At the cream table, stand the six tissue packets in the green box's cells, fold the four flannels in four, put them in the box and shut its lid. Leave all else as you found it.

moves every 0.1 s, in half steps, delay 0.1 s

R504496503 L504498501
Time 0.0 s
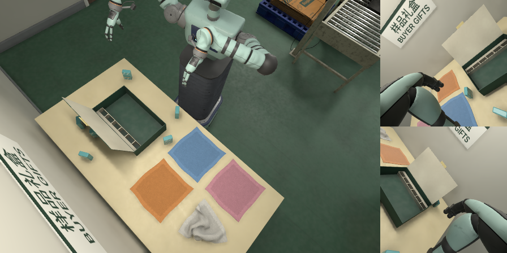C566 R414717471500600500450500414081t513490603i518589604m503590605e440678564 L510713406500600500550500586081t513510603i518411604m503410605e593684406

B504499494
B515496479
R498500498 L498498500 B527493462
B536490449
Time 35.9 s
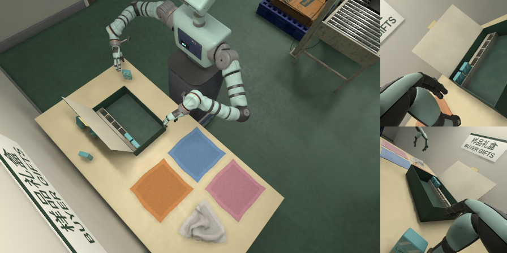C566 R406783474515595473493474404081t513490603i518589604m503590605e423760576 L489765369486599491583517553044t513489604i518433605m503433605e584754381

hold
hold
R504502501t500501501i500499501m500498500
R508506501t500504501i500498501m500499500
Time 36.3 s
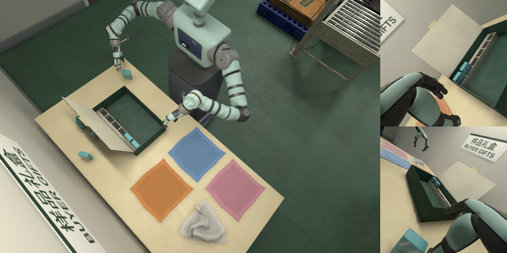C566 R407783474515595473493474404081t513490603i518589604m503590605e423759576 L489765369486599491583517553044t513489604i518433605m503433605e584754381

R510512500t500513503i500492502m500495500
R510516500t500507501i500496501
R512518500t500505500i500492500m500491500
R512520500t500504499
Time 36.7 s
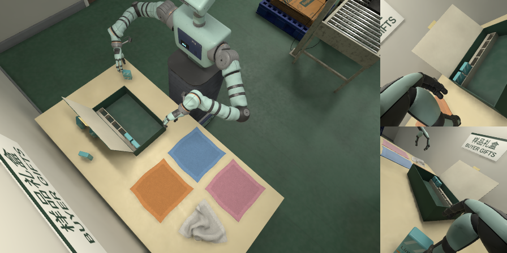C566 R408786474516595473493474404072t513499605i518582606m503585605e425761576 L489765369486599491583517553044t513489604i518433605m503433605e584754381

R512520500t500508499i500491499m500489500
R510518500t500504500i500499500m500498500
R508518501t500514500i500492500m500494500
R506518501t500503500i500497500
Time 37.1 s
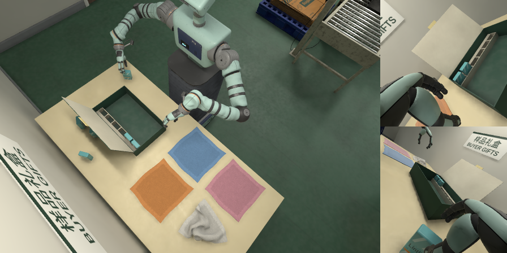C566 R410791473515595473493474404059t513505605i518575606m503576605e427764576 L489765369486599491583517553044t513489604i518433605m503433605e584754381

R506518501t500503500m500495500
R504516501t500500499i500497500m500495500
R504516501t500502500i500498500m500499500
R504516501t500510499i500493499m500498499
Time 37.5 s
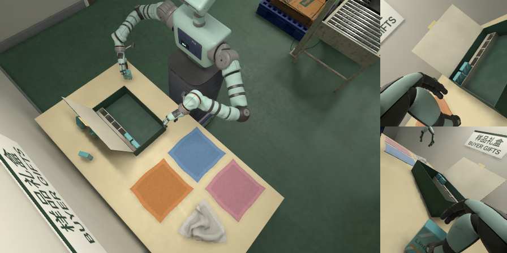C566 R411796473515595473493474404048t513510604i518570606m504571605e428767576 L489765369486599491583517553044t513489604i518433605m503433605e584754381

R502512502t500500501i500500499m500499500
R502508502t500506500i500496500m500496500
Rt500496500i500501500m500498500
hold
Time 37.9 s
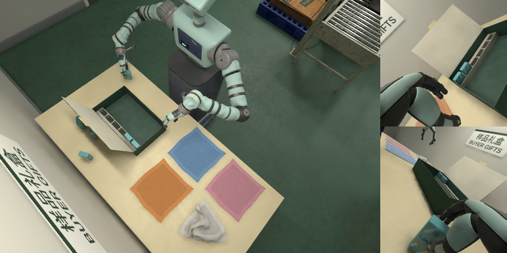C566 R411799474516595473493474404040t513515605i518567605m504568605e430769576 L489765369486599491583517553044t513489604i518433605m503433605e584754381

Ri500501500
hold
Rt500503500i500498500m500498500
Rt500505500i500495500m500495500
Rt500505500
Rt500505500i500495500m500496500
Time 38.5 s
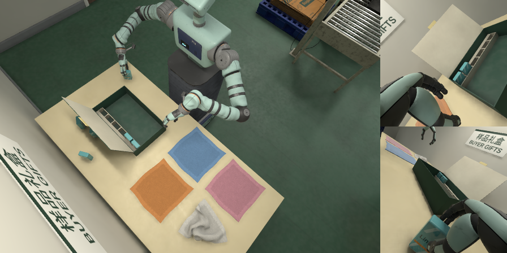C566 R411799474515595473493474404040t513513604i518565605m504566605e430769576 L489765369486599491583517553044t513489604i518433605m503433605e584754381

Rt500504500i500496500m500496500
Rt500504500i500496500m500496500
Rt500504500i500496500m500496500
Rt500504500i500496500m500496500
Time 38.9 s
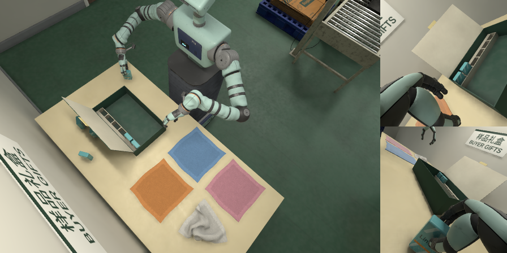C566 R411799474515595473493474404029t513518604i518560605m504561605e430769576 L489765369486599491583517553044t513489604i518433605m503433605e584754381

Rt500504500i500496500m500496500
Rt500502500i500498500m500496500
Rt500499500i500501500m500496500
Rt500504499i500498500m499500500
Rt500509498i500496499m500500499
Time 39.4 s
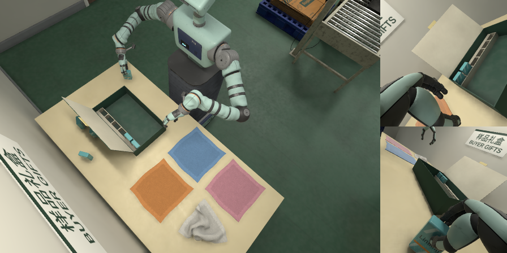C566 R411799474515595473493474404024t513520605i518557605m504556605e430769576 L489765369486599491583517553044t513489604i518433605m503433605e584754381

Rt500510498i500495499m500500499
Ri500495499m500497499
Ri500495499
hold
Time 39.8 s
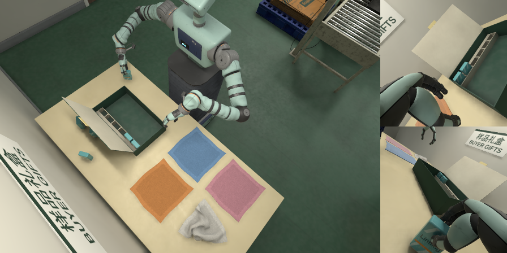C566 R411799474515595473493474404021t512523604i518556605m503557605e430769576 L489765369486599491583517553044t513489604i518433605m503433605e584754381

Ri500495499
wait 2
R502488500
R502478500
R500464498e488488498
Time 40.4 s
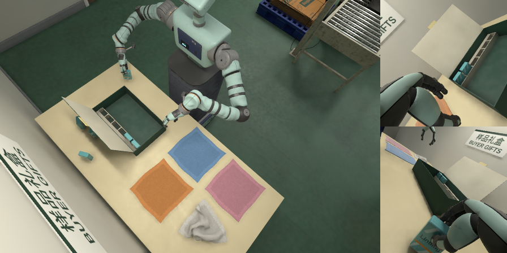C566 R412797474515595473493474404020t512523604i518555605m503556605e430768576 L489765369486599491583517553044t513489604i518433605m503433605e584754381

R501450494500502500500e483482495
R502438488500506500500
R499432482500508500500
R501428476500508500500
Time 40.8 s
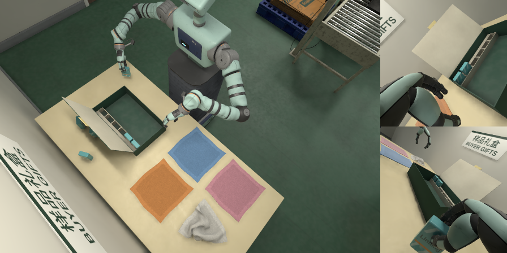C566 R411786471514595473490474404020t512523604i518555605m503556605e426764575 L489765369486599491583517553044t513489604i518433605m503433605e584754381

R501428474500508500500
R504438468498510500500
R506452458498512500500t502508499
R510470445500514500500e466504441
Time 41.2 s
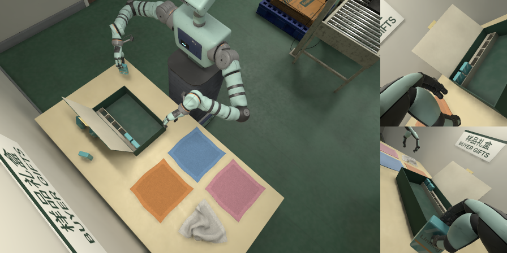C566 R411773464513595472483474405020t512523604i518555605m503556605e417755571 L489765369486599491583517553044t513489604i518433605m503433605e584754381

R513488433500514500500
R514496427498514500500
R516496428498516500500
R516498428500516500500
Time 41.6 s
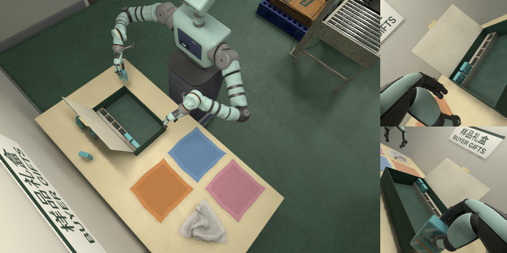C566 R414770447509595471471475408020t513523605i518556605m503556605e409758551 L489765368486599491583517553044t513489604i518433605m503433605e584754381

R516498426500514502500
R516498428498514502500
R516498428498516500500e507528410
R516500428500516500500
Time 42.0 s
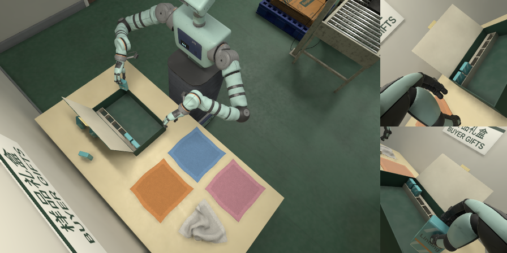C566 R416771433506595470462474411020t513523605i518556605m503556605e408762537 L489765368486599491583517553044t513489604i518433605m503433605e584754381

R516500426500516500500
R516500426500514500500
R516500428500514500500
R515500430498516502500t500507498m501498500
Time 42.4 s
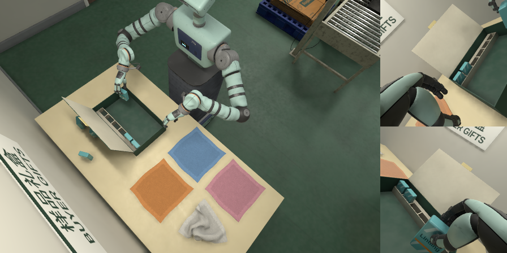C566 R419771416503595470452475416020t513523605i518556605m503556605e410765517 L489765368486599491583517553044t513489604i518433605m503433605e584754381

R515500430498516502500
R514500427500516500500
R514500427500514500500
R516500428500514500500
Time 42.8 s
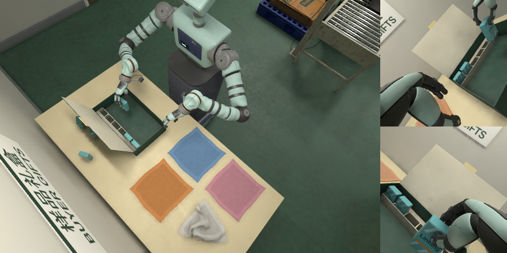C566 R421771399499595470442475422020t513523605i518556605m504556605e416764499 L489765368486599491583517553044t513489604i518433605m503433605e584754381

R513502429498514500500
R508508436498512500500
R501514443500510500500
R493520452
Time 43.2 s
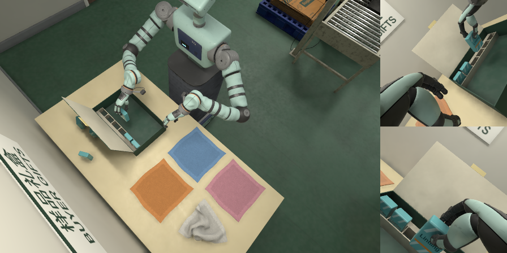C566 R423772383496595470435474428020t513523605i518556605m504556605e424761484 L489765368486599491583517553044t513489604i518433605m503433605e584754381

R488524457
R485528462
R486530467
R490532476
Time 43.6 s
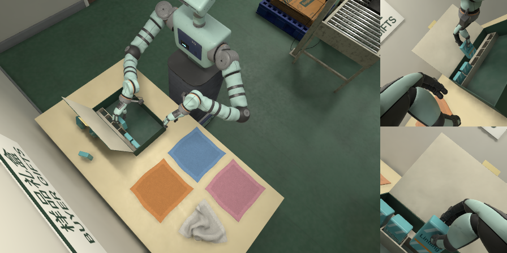C566 R421778373495595470434475429020t513523605i518556605m504556605e429757477 L489765368486599491583517553044t513489604i518433605m503433605e584754381

R494534487
R495528495
R498520500
R500510502
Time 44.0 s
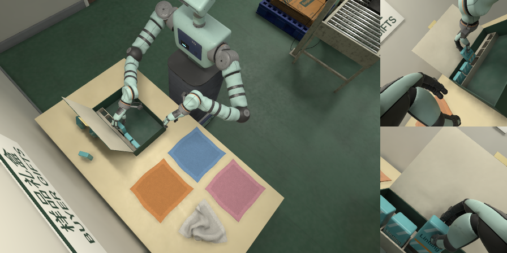C566 R419785369496595470434475429020t513523605i518556605m504556605e432757474 L489765368486599491583517553044t513489604i518433605m503433605e584754381

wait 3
R499496504
hold
R497496506
hold
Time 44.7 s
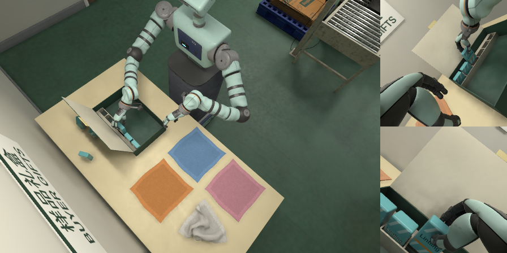C566 R419786369496595470434475429020t513523605i518556605m504556605e432757474 L489765368486599491583517553044t513489604i518433605m503433605e584754381

hold
hold
R499498504
R500502502502500500500
R500504502
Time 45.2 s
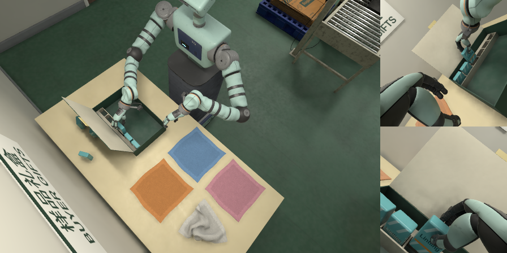C566 R419786370496595470434475429020t513523605i518556605m504556605e432757474 L489765368485599491583517553044t513489604i518433605m503433605e584754381

R500506502504502501500
R499508504
R501506504
R501506504
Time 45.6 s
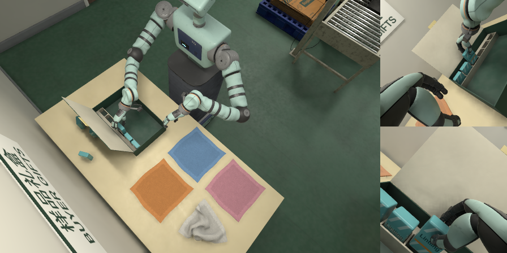C566 R419789370495596472434476429020t513523605i518556605m504556605e433757473 L489766368485599491583517553044t513489604i518433605m503433605e584754381

R500508502
R500508502
R501506504
R501508504
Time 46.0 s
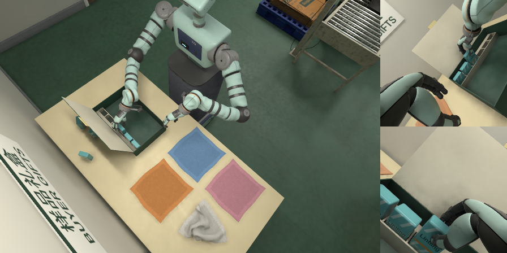C566 R419791369495596472434476429020t513523605i518556605m504556605e433758473 L489765368485599491583517553044t513489604i518433605m503433605e584754381

R499508504
R499508504
R499508504
R501508504
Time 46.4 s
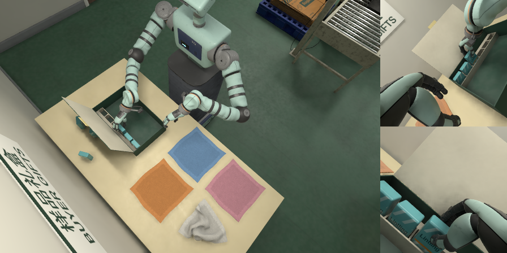C566 R419793369495596472434476429020t513523605i518556605m504556605e434759474 L489765368485599491583517553044t513489604i518433605m503433605e584754381

R501506504498500502500e500496500
R501506504t502507498i499495499m500497499
R501506504498500502500
R501508504
